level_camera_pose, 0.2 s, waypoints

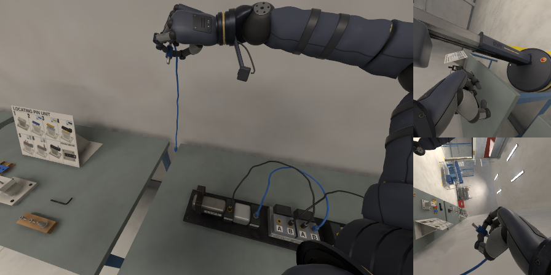R -101 120 424, -70 52 49, -71 -50 -50, 2, tips 20 34 106, 18 58 107, 6 45 63, -10 43 56, -22 42 51. L -347 585 -12, 26 88 39, -85 2 52, 16, tips 17 -25 106, 17 -69 108, 6 -44 74, -10 -40 66, -21 -39 60. Base. Camera 745, 0 71 70, 100 0 0
R475530356430552549429450450002t500500500i500500500m500500500r500500500l500500500 L413646247526588539415502552016t500500500i500500500m500500500r500500500l500500500 B500500500

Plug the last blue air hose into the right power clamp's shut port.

R475525343424556533441462429001t500516491i503486492m500499500l501500500 L413646247525588540414502552017m499500499r500499500 B500500501
